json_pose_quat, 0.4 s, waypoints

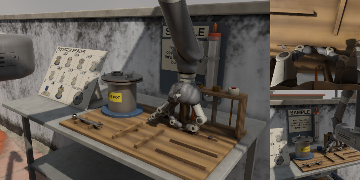R 661 -97 24, 0 0 -100, -11 99 0, 15, tips 0 -21 158, 30 125 157, 0 18 160, -30 121 160. Base. Camera -30 -565 385, 67 70 -26, 72 -69 0
{"arm": {"position": [0.661, -0.097, 0.024], "rotation": [0.002, 0.056, -0.998, 0.002], "gripper": 0.015, "thumb": [0.000, -0.021, 0.158], "index": [0.030, 0.125, 0.157], "middle": [0.000, 0.018, 0.160], "ring": [-0.030, 0.121, 0.160]}, "base": [0.000, 0.000, 0.000]}

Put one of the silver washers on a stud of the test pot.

{"arm": {"position": [0.660, -0.096, 0.023], "gripper": 0.000, "thumb": [0.000, -0.015, 0.158], "index": [0.030, 0.125, 0.156], "middle": [0.000, 0.009, 0.160], "ring": [-0.030, 0.125, 0.157]}}
